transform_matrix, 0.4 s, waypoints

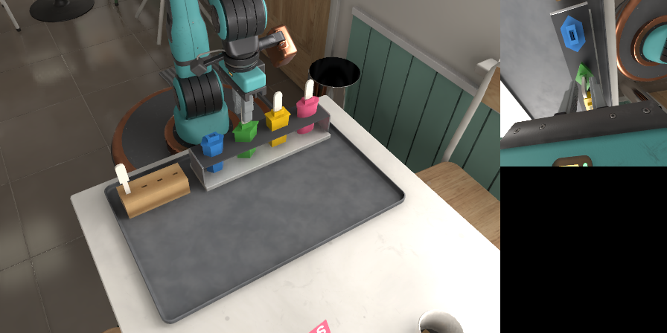R 466 -98 149, 0 1 -100, -100 9 0, 22. Camera 1082 -497 770, -56 38 -73, 57 82 -2
matrix: -0.089 -0.996 0.002 0.466 -0.996 0.089 0.005 -0.098 -0.005 -0.001 -1.000 0.149; gripper: 0.022

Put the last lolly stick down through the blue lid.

matrix: -0.090 -0.996 0.002 0.452 -0.996 0.090 0.005 -0.244 -0.005 -0.002 -1.000 0.163
